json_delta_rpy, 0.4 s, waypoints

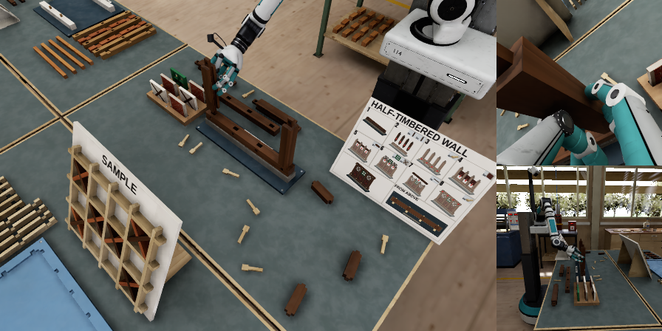R 520 -524 217, 87 1 -49, -49 3 -87, 54, tips 0 28 100, 22 -7 150, 23 28 155, -24 31 155, -21 -6 150. Base. Camera 1118 219 1007, -43 -41 -81, -68 73 -1

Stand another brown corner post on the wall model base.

{"arm": {"position": {"x": 0.0, "y": 0.0, "z": -10.0}, "grip": 0.25, "thumb": {"thumb_x": 0.0, "thumb_y": -0.2, "thumb_z": 0.4}, "index": {"index_x": -11.5, "index_y": 2.7, "index_z": -4.7}, "middle": {"middle_x": -8.1, "middle_y": -4.3, "middle_z": -1.5}, "ring": {"ring_x": 8.5, "ring_y": -4.4, "ring_z": -1.4}, "little": {"little_x": 11.9, "little_y": 3.1, "little_z": -5.4}}, "base": {"forward": 0.1, "left": 0.6, "turn_left": 0.0}}
